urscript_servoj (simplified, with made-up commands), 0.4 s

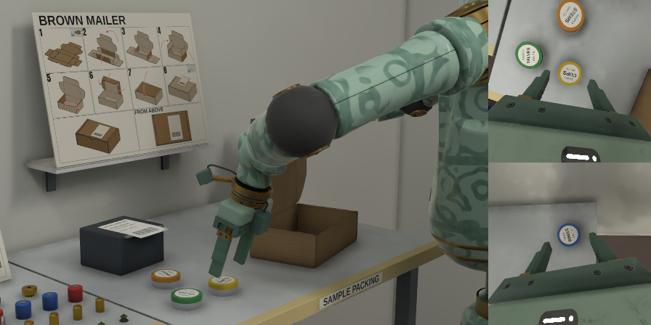R joints 59 37 -61 65 63 -65 52, 654 -337 854, 50 -4 -86, -10 -100 -1, 73. L joints 68 55 -92 114 70 -78 85, 449 245 855, 30 -2 -95, -9 -100 -1, 73. Torso joints 358. Base. Camera -103 1425 1280, 40 -90 -19, -91 -41 1
right: servoj([1.0280, 0.6511, -1.0676, 1.1324, 1.1062, -1.1274, 0.8998])
right: rq_move(86)
left: servoj([1.1888, 0.9645, -1.6037, 1.9939, 1.2219, -1.3590, 1.4862])
left: rq_move(86)
set_torso([0.358])
set_base([0.000, 0.000, 0.0000])

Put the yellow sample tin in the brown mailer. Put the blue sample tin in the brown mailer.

right: servoj([1.0362, 0.5401, -1.0702, 0.8976, 1.0810, -0.9913, 0.7577])
left: servoj([1.1262, 0.9077, -1.6076, 1.8732, 1.1490, -1.2669, 1.4334])
set_base([0.000, 0.000, 0.0004])
